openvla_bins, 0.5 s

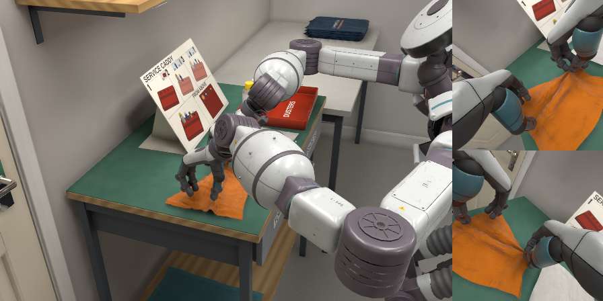R 0 29 1415, 2 85 53, -99 -7 15, 0, tips 27 67 149, 29 85 153, 7 49 148. L -62 109 1277, 1 86 50, 86 25 -45, 44, tips 22 -26 153, 30 -91 154, 5 -91 155. Base. Camera 799, -3 -86 -51

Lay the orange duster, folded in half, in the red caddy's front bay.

128 131 130 128 128 128 0 128 128 128 128 128 128 128 128 128 128 148 140 128 128 128 172 128 139 128 128 117 128 128 117 128 128 128 128
